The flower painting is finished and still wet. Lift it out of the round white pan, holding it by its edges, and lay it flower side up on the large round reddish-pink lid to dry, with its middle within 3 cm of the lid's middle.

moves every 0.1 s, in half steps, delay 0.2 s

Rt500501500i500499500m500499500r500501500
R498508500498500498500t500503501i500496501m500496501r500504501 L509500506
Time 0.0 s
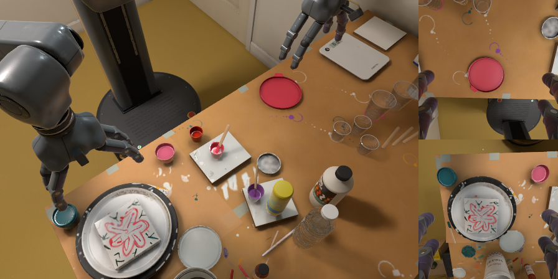C558 R438642317500600500580500560151t522413676i522587676m478587676r478413676e345591373 L568644414500600500420500440151t522588676i522412676m478412676r478588676e551592518

R498520498491500494500t500511503i500484504m500484504r500516504 L524500517
R495536497485502489500t500503501i500496502m500496502r500504502 L541500532
R491548498481502486500t500510502i500485503m500485503r500515503 L557498545
R489558496476502483500t500497498i500506497m500506497r500494497 L568498553
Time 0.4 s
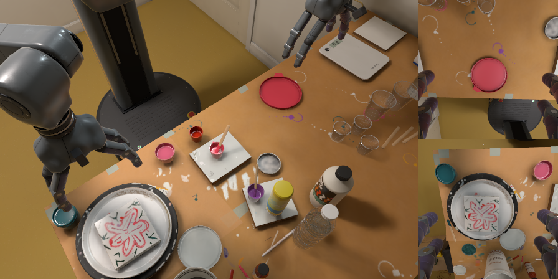C558 R438645317503600495580500560139t522420678i522578679m478578679r478422679e343592373 L571644416500600500420500440151t522588676i522412676m478412676r478588676e551593519

R491564496474504481500t500502500i500495500m500495500r500505500 L573500556
R491566496473504479500t500494498i500510497m500510497r500490497 L575500556
R489566496471502479500 L575500556
R489566496472502481500 L573498556
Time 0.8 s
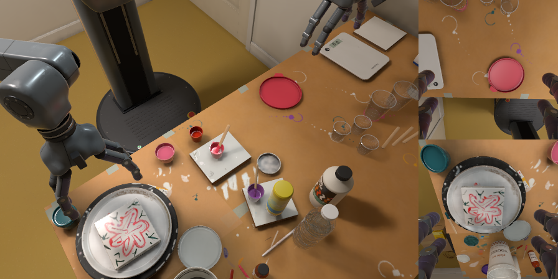C558 R436658315515596478581501558136t522421678i522576678m478576678r478424678e331598378 L586644428500600500420499440151t522588676i522412676m478412676r478588676e552594526

R489564496474504481500 L573498556
R491560498476502483500 L568500549
R493552497478502484500 L558502541
R493540497483502487500 L543500532
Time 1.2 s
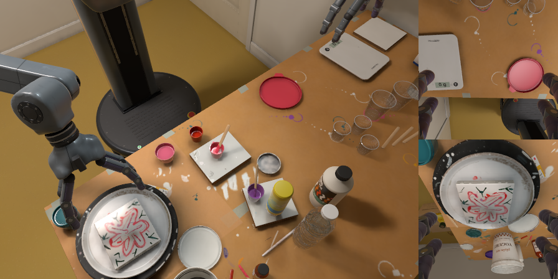C558 R434673313528586457583501556147t522417676i522583676m478583676r478417676e317604386 L604644442499600500420499440151t522588676i522412676m478412676r478588676e552595532

R494528499488500490500 L530500524
R496516499 L517498513
R498506498498500498500 L507498505
R500502500
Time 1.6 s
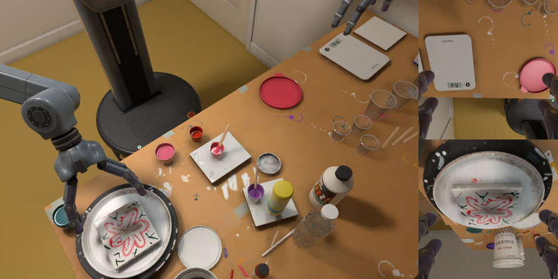C558 R433679313534579449583500556147t522417676i522583676m478583676r478417676e314606389 L611644447500600500420499440151t522588676i522412676m478412676r478588676e552595533

hold
R500500500
R506506491
R515518476
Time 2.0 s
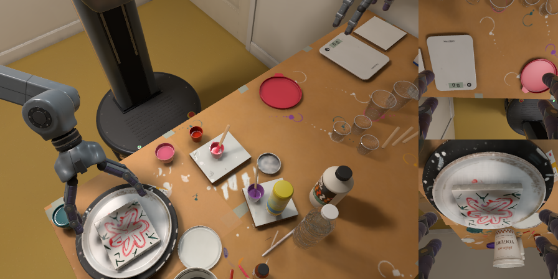C558 R433679313534579449583500556147t522417676i522583676m478583676r478417676e314606389 L612644447500600500420500440151t522588676i522412676m478412676r478588676e552595533

R523528464e533500473
R528534457e541502469 Le500492500
R528532457
R522534467
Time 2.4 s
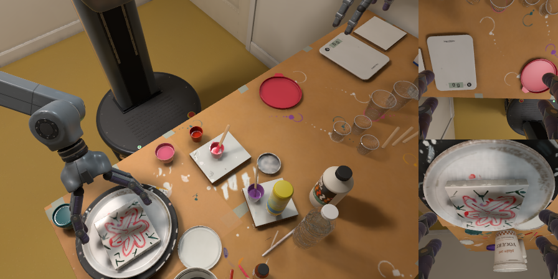C558 R437684307534579449583500556147t522417676i522583676m478583676r478417676e318607386 L612644447500600500420500440151t522588676i522412676m478412676r478588676e552595533

R515530474
R510528481
R508522488
R505516493
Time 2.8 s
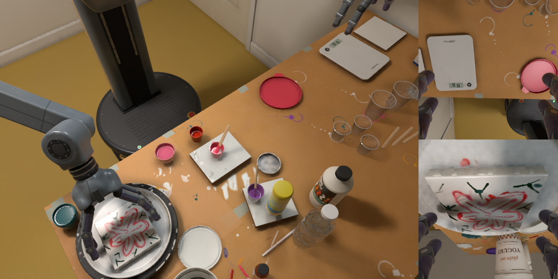C558 R442692299534579449583500556147t522417676i522583676m478583676r478417676e327609380 L612644447500600500420500440151t522588676i522412676m478412676r478588676e552594533

R503508495
hold
hold
Rt500502500i500498500
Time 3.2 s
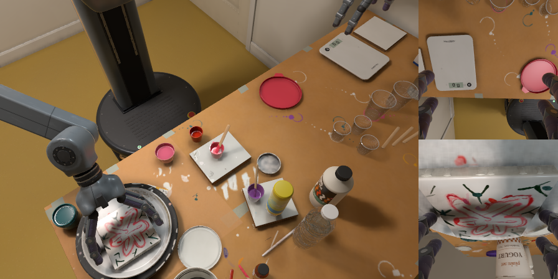C558 R443694298534579449583500556147t522417676i522583676m478583676r478417676e328610379 L612644447500600500420500440151t522588676i522412676m478412676r478588676e552594533

Ri500496501
Rt500502500
Rt500503500i500496500
hold
Rt500503500i500497500
Rt500503500i500496500
Rt500504500i500496500
Rt500504500i500496500
Rt500504500i500496500
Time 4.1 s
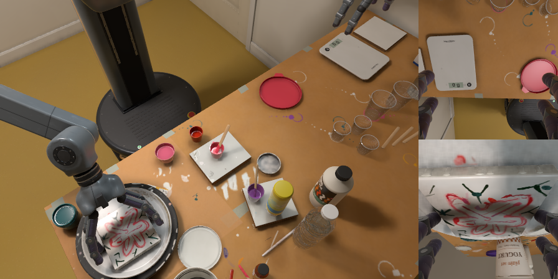C558 R443694298534579449583500556132t522424676i522575677m478583676r478417676e328610379 L612644447500600500420500440151t522588676i522412676m478412676r478588676e552594533

Rt500504500i500496500
Rt500504500
Ri500496500
R500498500t500504500
R500488500t500505500
R500474500i500495500
R500454500t500504500
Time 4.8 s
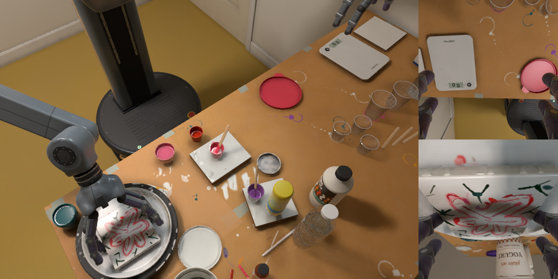C558 R443694298534579449583500556125t522428676i522573676m478583676r478417676e328610379 L612644447500600500420500440151t522588676i522412676m478412676r478588676e552594533

R498442502
R498442500
R500452500
R500472500
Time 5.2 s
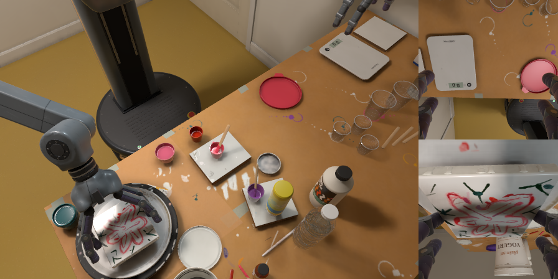C558 R443686298534579449583500555125t522429676i522573676m478583676r478417676e326608380 L612644447500600500420500440151t522588676i522412676m478412676r478588676e552594533

hold
hold
hold
R508482511
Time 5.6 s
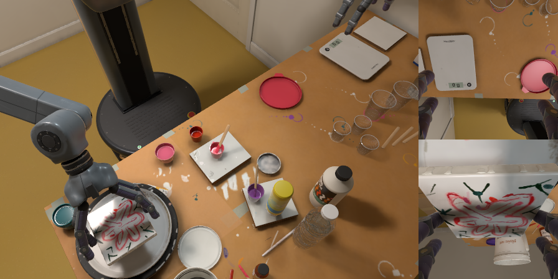C558 R443679298534579449583500556125t522429676i522573676m478583676r478417676e326607381 L612644447500600500420500440151t522588676i522412676m478412676r478588676e552594533

R521466524
R537452539500498500500
R550450553500496500500e518486488
R563456565500496500500e522486487
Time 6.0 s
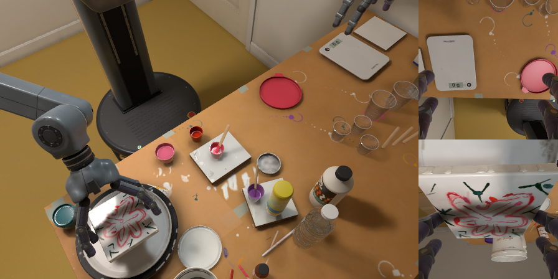C558 R445676301534579449583500556125t522428676i522573676m478583676r478417676e326606381 L612644447500600500420500440151t522588676i522412676m478412676r478588676e552594533

R568468570500494500500e529492484
R569482574502492500500
R570488573502492500500
R570494573500494500500
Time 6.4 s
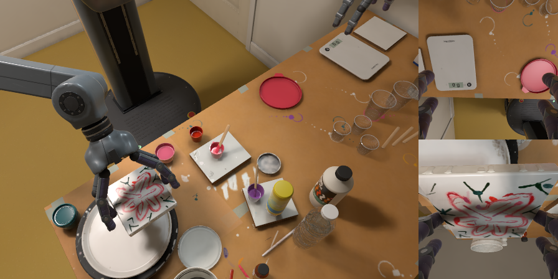C558 R459666316536579450581500559125t522428676i522573676m478583676r478417676e332604377 L612644447500600500420500440151t522588676i522412676m478412676r478588676e552594533

R571498575500494500500
R569500575500492500500e557498478
R569498574500492500500e559496479
R570498573500492500500e560502483
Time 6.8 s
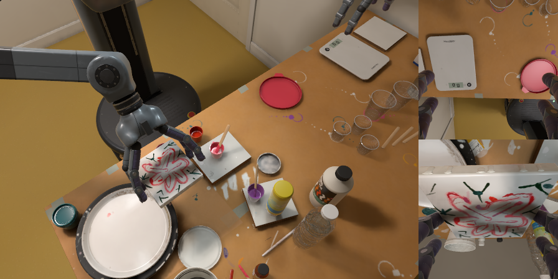C558 R473665330538579452578500562125t522429676i522573676m478583676r478417676e340605374 L612644447500600500420500440151t522588676i522412676m478412676r478588676e552594533

R571498575500492500500e568500484
R571498575502494500500
R569500574502494500500
R569500574500492500500
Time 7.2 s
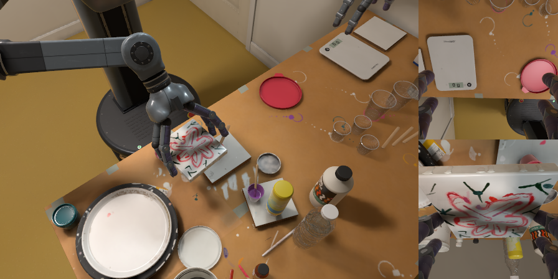C558 R491665349541579454574500567125t522429676i522573676m478583676r478417676e358604369 L612643447500600500420500440151t522588676i522412676m478412676r478588676e552594533

R571498575500492498500e579500496
R571498575500492498500
R569498574500492500500
R569500574500492500500
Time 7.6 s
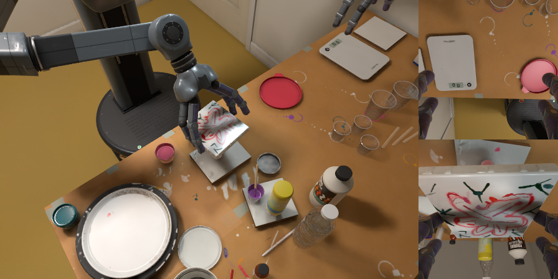C558 R506665365544579456571500571125t522429676i522573676m478583676r478417676e375605368 L612644447500600500420500440151t522588676i522412676m478412676r478588676e552594533

R571498575500494500500e584502513
R571498575502494500500e583500517
R569496575500492498500e578500520
R569498574500492498500e579498524
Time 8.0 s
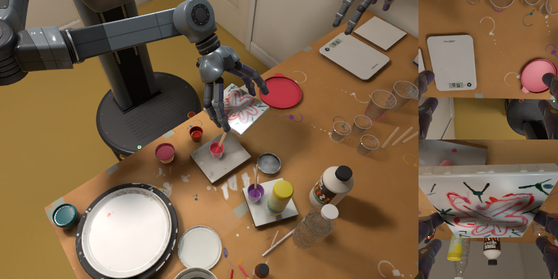C558 R520666380545579458568500574125t522429676i522573676m478583676r478417676e389606370 L612644447500600500420500440151t522588676i522412676m478412676r478588676e552593533

R569498574500492500500
R569500574500492500500
R569504575502492500500
R567514574502494498500
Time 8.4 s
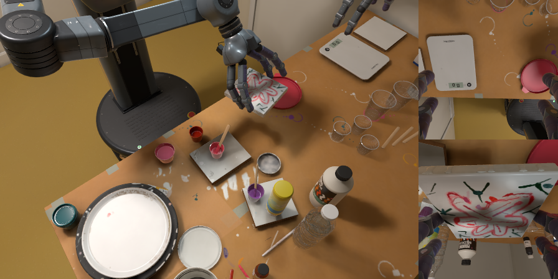C558 R535665396547579461564500577125t522429676i522573676m478583676r478417676e407606376 L612644447500600500420500440151t522588676i522412676m478412676r478588676e552594533

R566524570500494498500e569512547
R561540565500494500500e566514550
R555554560e555526550
R543560548500498498500e544532544
